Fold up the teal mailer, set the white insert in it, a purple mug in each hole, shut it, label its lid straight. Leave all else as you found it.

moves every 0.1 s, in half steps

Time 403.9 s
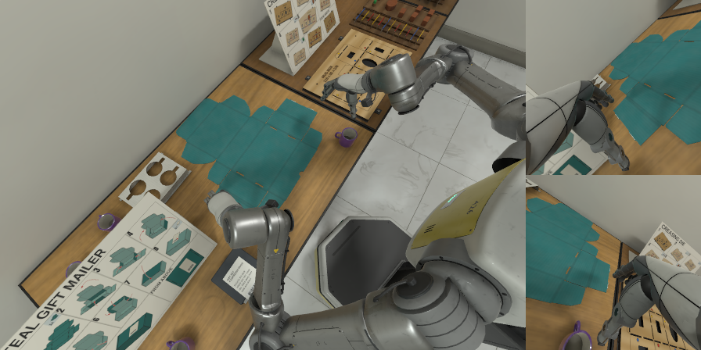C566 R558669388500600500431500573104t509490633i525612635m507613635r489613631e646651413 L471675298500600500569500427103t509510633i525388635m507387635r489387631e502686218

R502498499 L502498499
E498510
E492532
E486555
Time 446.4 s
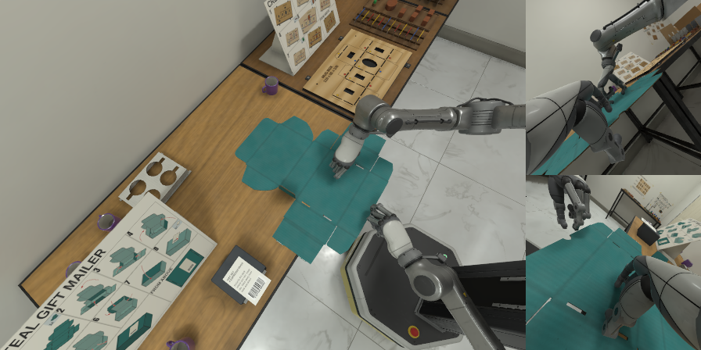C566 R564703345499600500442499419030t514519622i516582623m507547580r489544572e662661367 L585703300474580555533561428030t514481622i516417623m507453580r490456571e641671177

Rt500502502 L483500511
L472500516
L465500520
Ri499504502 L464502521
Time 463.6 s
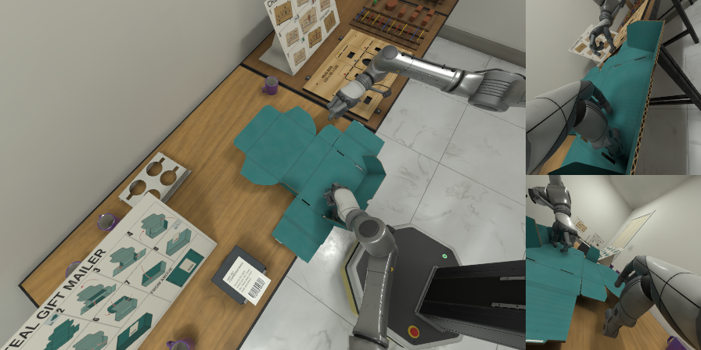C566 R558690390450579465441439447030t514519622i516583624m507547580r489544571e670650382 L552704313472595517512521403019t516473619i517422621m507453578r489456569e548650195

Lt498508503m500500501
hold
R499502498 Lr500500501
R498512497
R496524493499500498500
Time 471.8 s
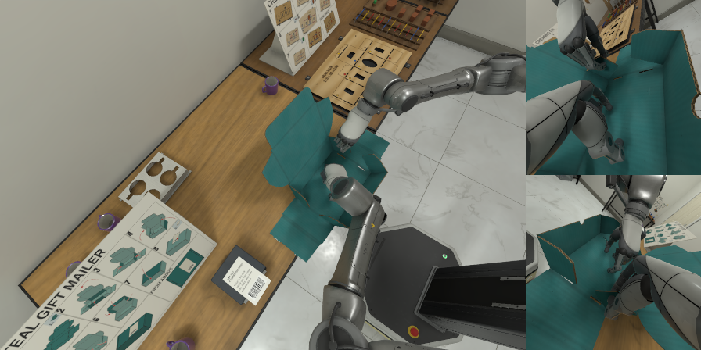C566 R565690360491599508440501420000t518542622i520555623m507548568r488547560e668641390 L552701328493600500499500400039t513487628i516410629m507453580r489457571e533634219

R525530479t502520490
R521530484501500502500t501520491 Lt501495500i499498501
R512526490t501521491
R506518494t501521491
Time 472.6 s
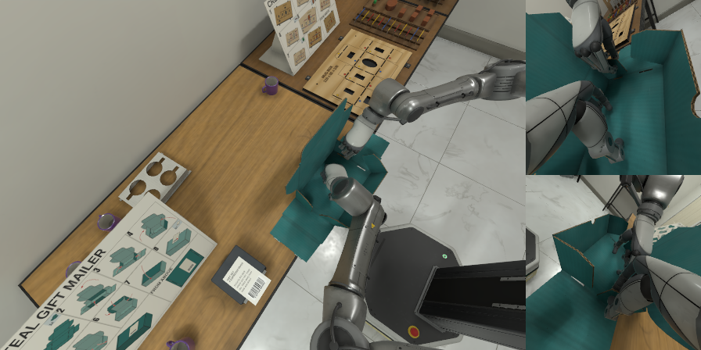C566 R569695357489599509440501420000t518541622i520555623m507549567r488547560e673644388 L552701328492600501499501400039t513487628i516410629m507453580r489457571e533634220

Rt501521491
Rt501521491 Li500501501
Rt501521491m500500501
Rt501521491
Rt501521491 L498516497t501497499i500503499
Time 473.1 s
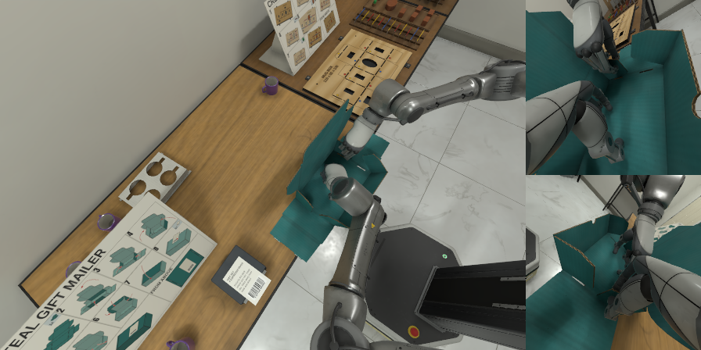C566 R569695357489599509440501420000t518541622i520555623m507549567r488547560e673644388 L552701328492600501499501400038t513486628i516410630m507453580r489457571e533634220

Rt501521491 L497498495t501495495i500506495
Rt501521491 L497472492
Rt501521491 L500434488i500505496
Rt501521491 L501412480501504497500t500498502i501504500
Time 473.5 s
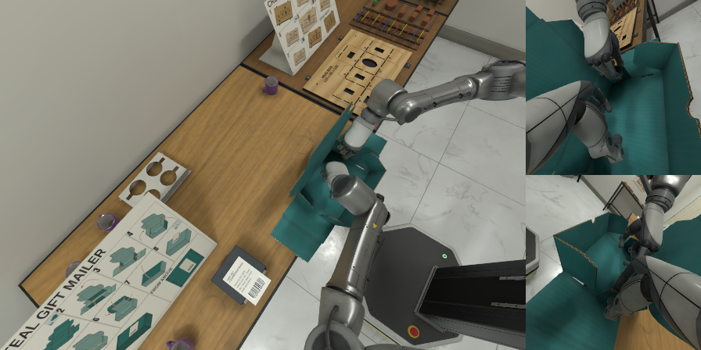C566 R568696358489599509440501420000t518541622i520555623m507550566r488547560e673645388 L551693326493600500499500400030t514482623i516417624m507453580r489457571e530631218

Rt501521490 L498418463503514493500t500490501i502512498m500500497r500499497
Rt501521490 L495436448504524488500t500501499i500499499m500500501r500499500
Rt501521490 L494458439505530485500t500502497i499496499m500500501r500500501
Rt501521490 L493474438505534482500e473404451
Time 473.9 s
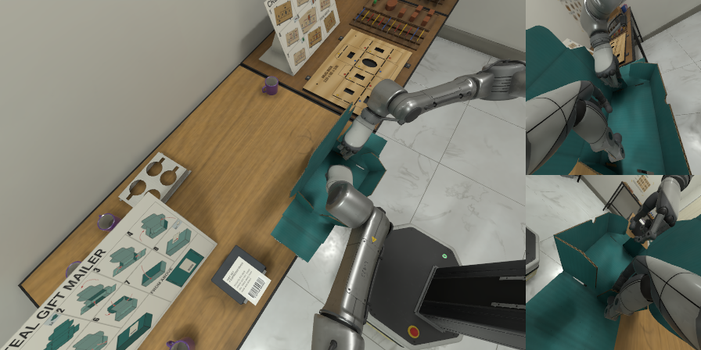C566 R568696358489599509440501420000t518541622i520555623m507550566r488547560e673644388 L551681315501600505480505402028t515480622i516418623m507453580r489456571e524615207

Rt501521490 L491482439507534481500e476398463
Rt501521490 L491484439507532481500
Rt501521490 L491486442505530482500e484398494
Rt501521490 L490486447505528485500e493434493
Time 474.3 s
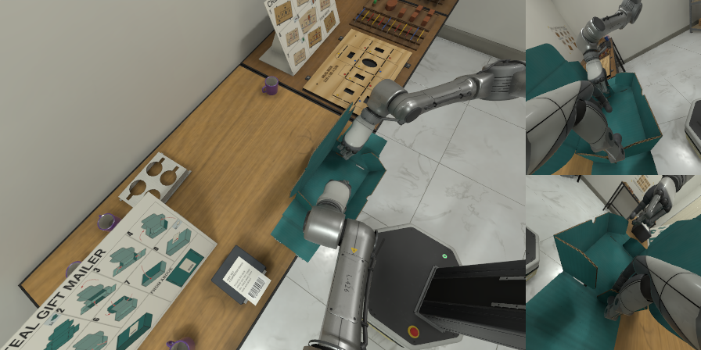C566 R568696358489599509440501420000t518541622i520555623m507550566r488547560e673644388 L549678303515599508459514410029t515481622i516418623m507453580r489457571e520594200

Rt501521490 L491488446505530485500e504490473
Rt501521490 L496492443505532482500e510526465
Rt501521490 L500510455505526485500
Rt501521490 L501536476503516491500
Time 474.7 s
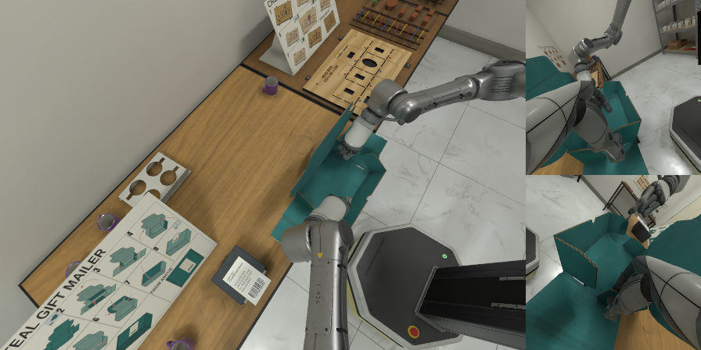C566 R568696357489599509440501420000t518541622i520555623m507550566r488547560e673645388 L548679293526596509444522420029t515481622i516418623m507453580r489457571e522595193

Rt501521490 L501548490
Rt501521490 L501546497499502498500
Rt501521490 L502536499
Rt501521490 L502526499
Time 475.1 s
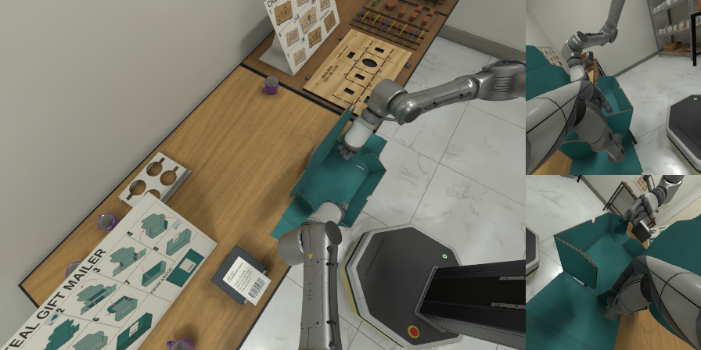C566 R568696357489599509440501420000t518541622i520555623m507550566r488547560e673645388 L548688292528596508443523421029t515481622i516418623m507453580r489457571e523604194

Rt501521490 L495516503
Rt501521490 L488512510
Rt501521490 L487512513e498512523
Rt501521490 L485514514m500500502e497510525
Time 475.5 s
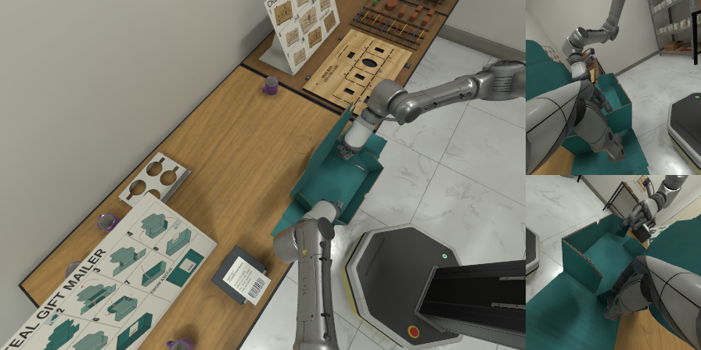C566 R568696357489599509440501420000t518541622i520555623m507550566r488547560e673644388 L545690294528596508443523421029t515481622i516418623m507453578r489457571e523606196

Rt501521490 L485514514m500500503
Rt501521490 L487514513
Rt501521490 L486516511m500499503
Rt501521490i504481487 L486516511
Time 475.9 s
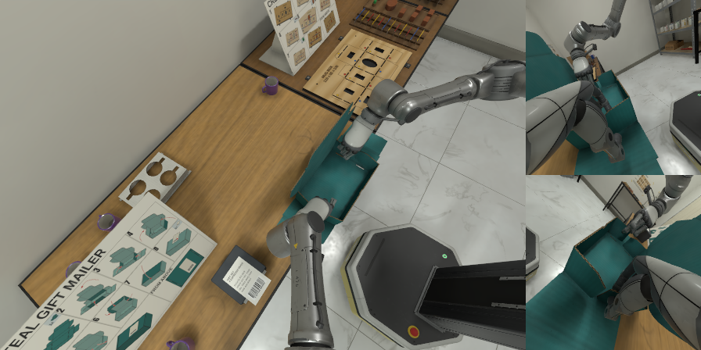C566 R568696357489599509440501420000t518541622i520555623m507550566r488547560e673644387 L541693297528596508443523421029t515481622i516418623m507453580r489457571e523609200

Rt501521490 L489518512
Rt501521490 L488518510
Rt501521490 L493516507
Rt501521490 L499514503
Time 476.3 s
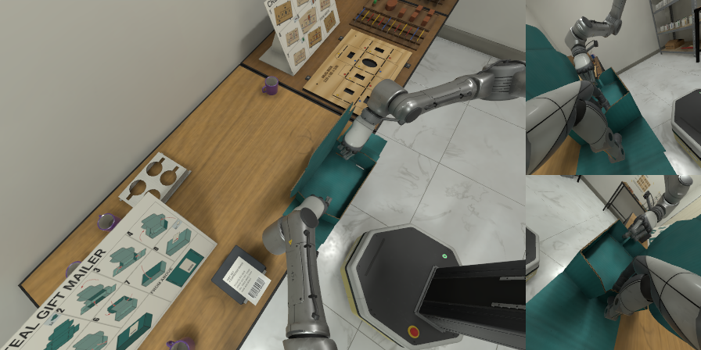C566 R568696357489599509440501420000t518541622i520555623m507550566r488547560e673644387 L539696299527596509443524422029t515481622i516418623m507453580r489457571e523612203

Rt501521490 L500514500
Rt501521490 L500514500m500500503
Rt501521490
Rt501521490
Rt501521490 Lm499501503r500500502
Rt501521490
Rt501521490 Lm500501503
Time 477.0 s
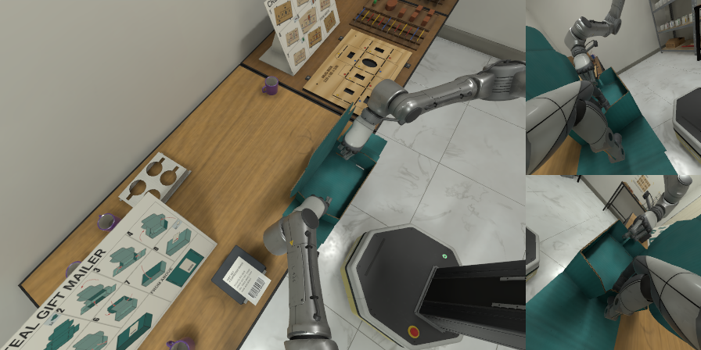C566 R568696357489599509440501420000t518541622i520555623m507550566r488547560e673644387 L539696300526596510442524422029t515481622i516418623m506453579r489457570e524612203

Rt501521490
Rt501521490 L499512498497500499500m500500504r500499503
Rt501521490
Rt501521490 L500512500497500499500
Rt501521490 Lm500500503r501500502
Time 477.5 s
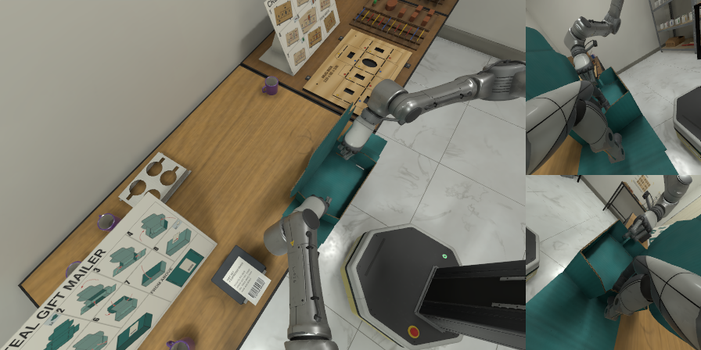C566 R568696357489599509440501420000t518541622i520555623m507550566r488547560e673644387 L539696300525596510442523422029t515481622i516418623m506454580r489456572e524612203

Rt501521490
Rt501521490 Lr501500501
Rt501521490
Rt501517493i504484490
R502502499t500507498i501494497m500500501
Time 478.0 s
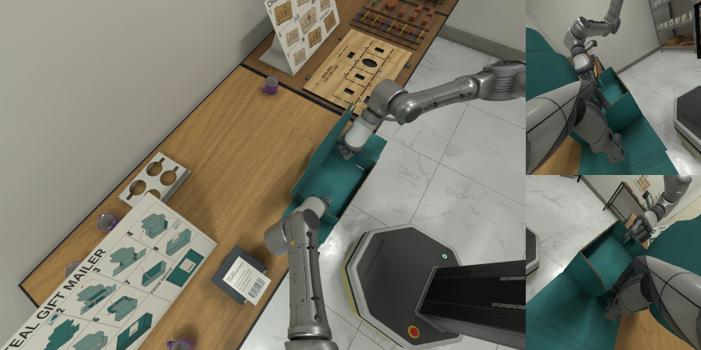C566 R569696357489599509440501420000t518541622i520555623m507550567r488547560e673644387 L539696300525596510442523422029t515481622i516418623m506454580r490457571e523612203

R502500499t500499500i500501500 Lm501499503r500500501
R502498499
R502492499t500499500 Lr499499501
R503476498i500500499
R508458497t500498500i500503500 L502510499
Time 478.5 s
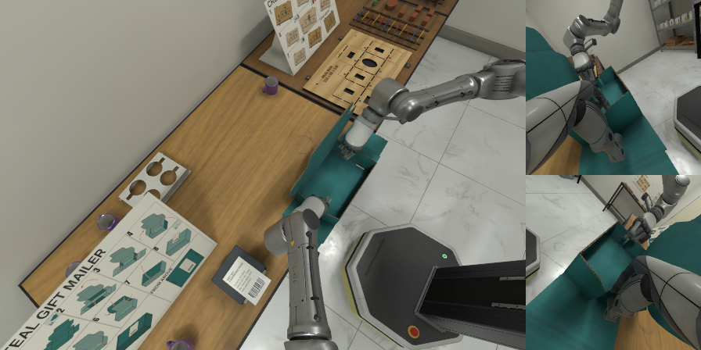C566 R569694357489599509440501420000t518539622i520557623m507550567r488547560e673644388 L539696300525596511442523422029t515481622i516418623m508453580r489456571e524612202

R521440499493500500500t499494500i499509500m500499503r500499503 Lr500500502
R534432502486500500500t498490499i498513500m500500504r501497507 Lm499500503
R550440508476502499500t498489500i498512500m500498508r501497507 L502510499
R562452515467504500500t498489500i498511500m500498508r500498506
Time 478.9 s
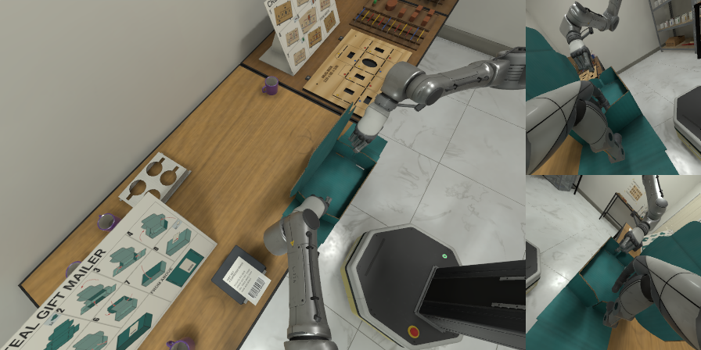C566 R576681357489599499439493421013t516529622i518570623m507548572r489544566e680638393 L539696300525596510442523422029t515481622i516418623m507453581r489456571e523612202

R569460518462504501500t498489500i499510500m500499507r500499504
R572468523462502501500t498490502i499510500r500500503
R576484532464502504500t499494502m500500502 Lm500499502
R580504543468500509500t500499501
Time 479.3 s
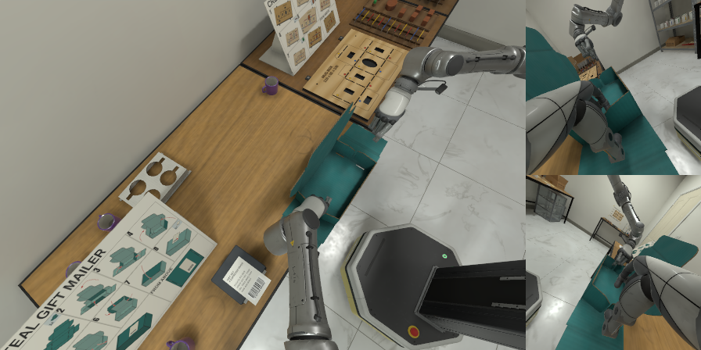C566 R591674361487596474438471427031t514517624i517582624m507547579r489543571e698633395 L539696300525596510442523422029t515481622i516418623m507453581r489456571e524612202

R576532555476498515500t501501499 Lr501500501
R565556560486498519500
R552570555493498519500t500501499
R542574547495498515500t500500499
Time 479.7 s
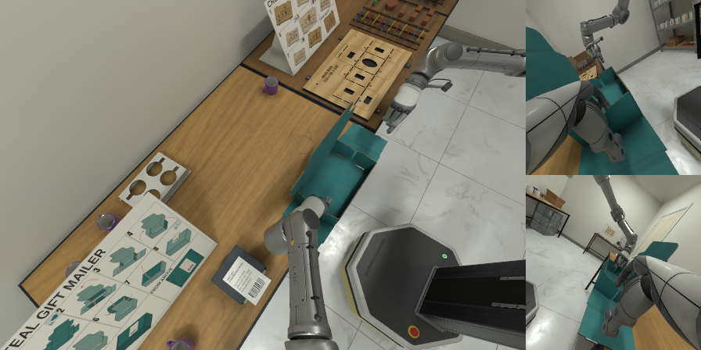C566 R605683373474589462444455431030t514519623i517583623m507547580r489544571e712637389 L539696300525596510442523422029t515481622i516418623m507453581r490457571e524612202

R530576531497498509500 Lm499500501r500500502
R515578516499500506500
R503574501
R493564490
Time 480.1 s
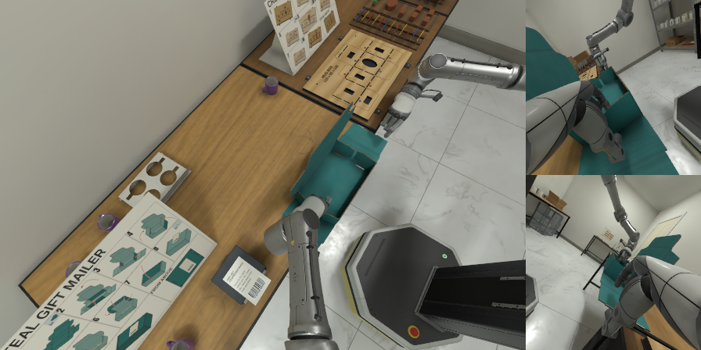C566 R609700377470587460447450432030t514519622i517583623m507547580r489544571e710645383 L539696300525596510442523422029t515481622i516418623m506453580r490457571e524612203

R482540476
R472514464503500498500
R469500460 Lm501500501
R472496464
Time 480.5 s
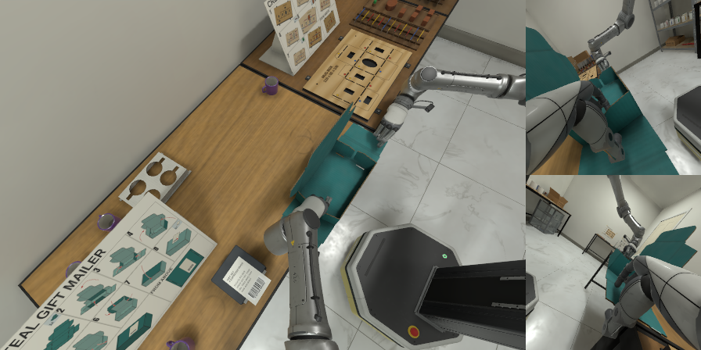C566 R604705371471587461447451431030t514518622i517583623m507547580r489544571e707649381 L539696300525596510442523422029t515481622i516418623m506453580r490457571e524612203

R482498476502500499500 Lr499500502
R495498492 L502512499m500500502
Lr500500503
hold
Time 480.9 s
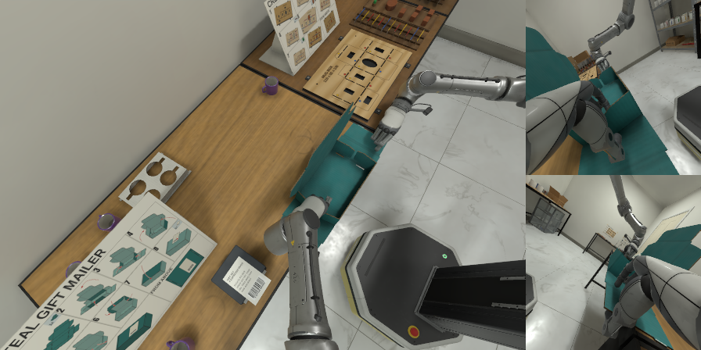C566 R601705368471588462446452430030t514518622i517583623m507547580r489544571e706650380 L539696300525596511442523422029t515481622i516418623m507453580r489457571e524612203

Rt500501500i500499500
R500496500503500498500t501505500i501495500
R500492500507500496500
R501492502508500495500i500495500
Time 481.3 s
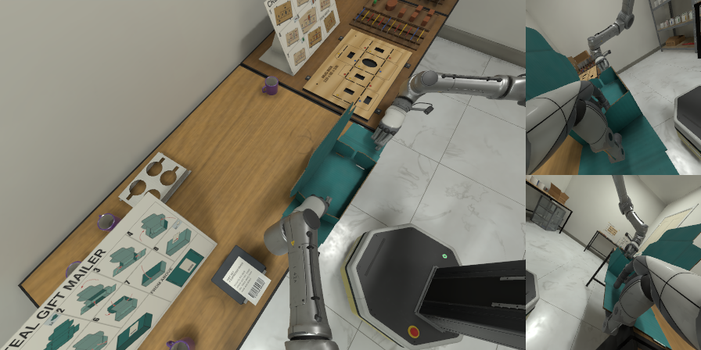C566 R602704368473590465445455429024t515522622i517578624m507547580r489544571e706649381 L539696300525596511442523422029t515481622i516418623m507453580r489457572e524612202

R502494503510500493500t500502500i500495500 Lr500499502
R502494503511500491500t500503500i500495500
R501492502511500491500t501504500i501495500
R501490502510500493500t501505500i501495500e501482516
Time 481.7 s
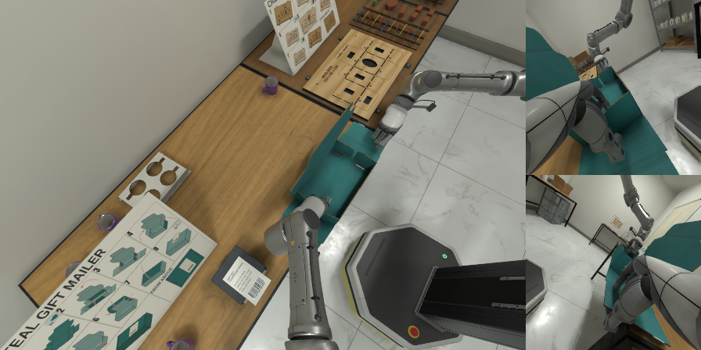C566 R602703369479594472443465426017t516526622i518572624m507547580r489544571e706646383 L539696300525596511442523422029t515481622i516418623m507453580r489457572e524612202

R501484502508500495500t501505500i501495500 Lr500500501
R501480502506500494500t501505500i500495500 L501510497
R498480501507500496500t501505500i500495500
R496478498508500495500t500503499i500497499 Lr501500501
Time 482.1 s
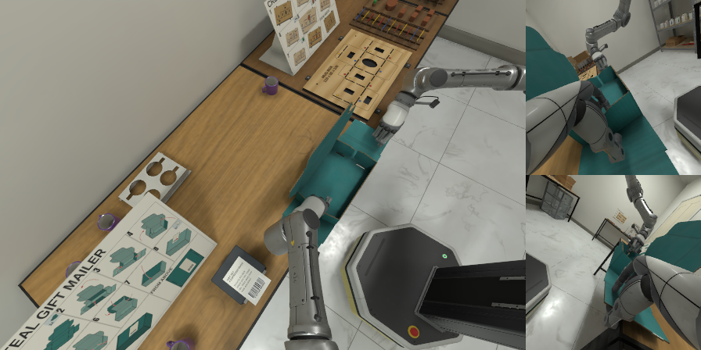C566 R602699370482596477442471424011t516530623i518567624m507547580r489544571e707642386 L539696300525596510442523422029t515481622i516418623m507453580r489457571e523612202

R496476493508500495500t501511496i502490495m500500498r500500498
R495478492508500495500t501519493i503483491m500500496r500500497
R492480491506500494500t502521492i504482490r500500497
R492482491506500494500t501519494i503485494m500500497r500500497
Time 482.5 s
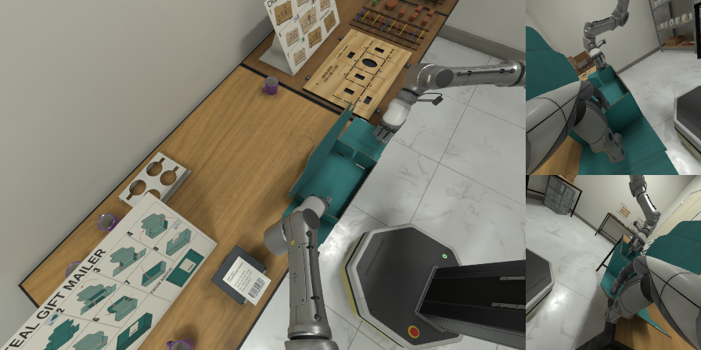C566 R601695368486597482440477423000t518538620i523559619m507547576r489544568e706640389 L539696300525596510442523422029t515481622i516418623m507453580r490457571e523612203

R492484488508500495500t501518494m500500497r500500497
R492486488510500493500t501518493i498487495m500500497r500500497
R491488489511500491500t501519492i498485493m500500497r500501497
R491490489514498489500t501518492i500484492m500500497r500501497 Lr499500502
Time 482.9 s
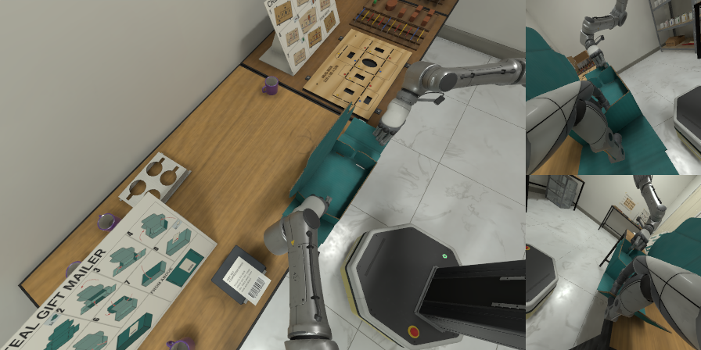C566 R599692366492599489439487422000t518540621i521557621m507547572r489544564e703638391 L539696300525596510442523422029t515481622i516418623m507453580r490457571e523612203

R491492489518498488500t502519492m500500497r500501497 Lm500500503
R491492489520500487500t502520492m500500497r500501498
R490490488519500485500t502520491m500501498r500501498
R489478483521500484500t502519491r500501499
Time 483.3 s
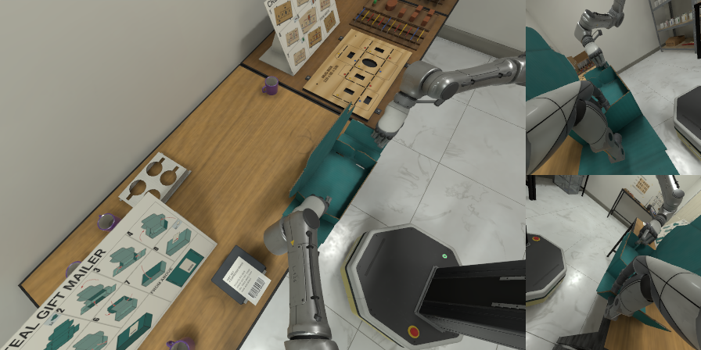C566 R598690364503600503439504421000t518541621i521557622m507548569r489546561e697637393 L539696300525596510442523422029t515481622i516418623m507453581r489457572e523612203

R486468478522500483500t502518491i503484491m500501499r500501499 Lm499500502
R482460476521500484500t502520491i503483491
R478458474517500486500t502520491
R476462470515500490500t502520491 Lr501500501
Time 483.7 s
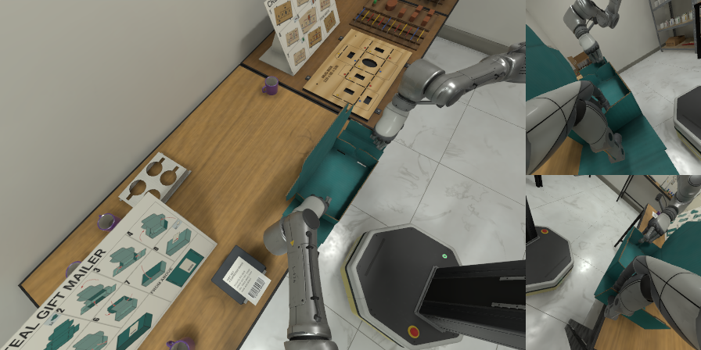C566 R594682360513598517441522422000t518542621i520556623m507548568r489546560e685635395 L539696300525596510442523422029t515481622i516418623m506453580r489457572e523612202

R476468466512500492500t502519491i504484490 Lm500500501
R471472462509500492500t502519491
R467476457509500492500t502520490 Lm501499502r500499501
R465482453509500492500t502520490
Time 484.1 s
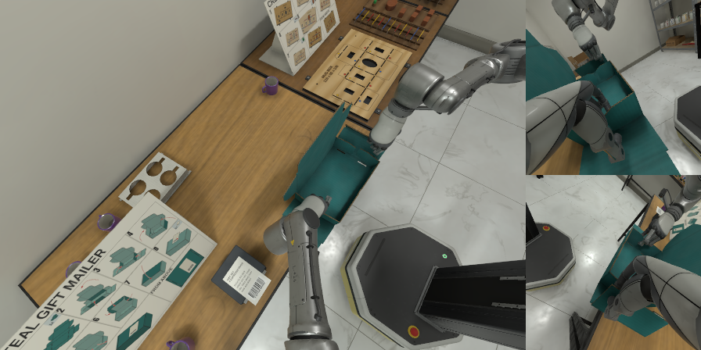C566 R589676353519595526442532425000t518541622i520556623m507548567r489546560e672634395 L538696300525596510442523422029t515481622i516418623m507453579r490456571e523611203

R464488452507500493500t502521490i504483488 L502512496
R466494455506498494500t502520491 Lr500500502
R472498461505498497500t502520490i504484489
R485500476503500498500t502520490 Lr500500503
